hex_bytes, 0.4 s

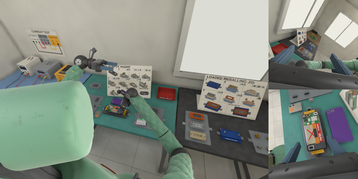R -147 833 714, -50 85 16, 29 0 96, 80. L -149 450 723, 99 12 -11, -6 -33 -94, 110. Base. Camera 916, -3 67 74, 100 4 0

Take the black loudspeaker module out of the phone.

6ED82C8D88008008004667FF8007FB800800800000800800800
